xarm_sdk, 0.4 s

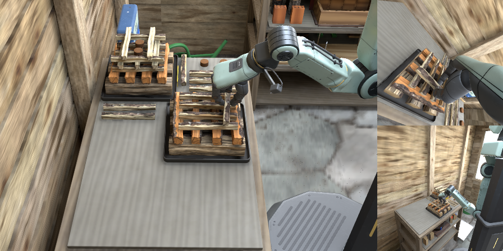R 369 259 146, 14 -22 -97, 85 53 0, 5, tips 21 38 149, 21 71 150, 8 53 78, -14 51 69. Base. Camera -137 1154 1015, 42 -59 -69, -81 -59 1
arm.set_servo_cartesian([368.9, 259.0, 146.5, 179.9, 15.0, 122.1])
arm.set_gripper_position(38)
arm.move_thumb(20.9, 38.1, 148.6)
arm.move_index(21.2, 71.2, 150.1)
arm.move_middle(8.0, 53.4, 78.1)
arm.move_ring(-13.6, 50.6, 69.2)
base.move(0.0, 0.0, 0.0)

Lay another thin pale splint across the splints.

arm.set_servo_cartesian([369.7, 259.6, 133.3, 180.1, 15.1, 122.9])
arm.set_gripper_position(13)
arm.move_thumb(20.9, 39.1, 148.6)
arm.move_index(21.2, 70.3, 150.1)
arm.move_middle(7.9, 53.5, 78.6)
arm.move_ring(-13.6, 50.4, 69.6)
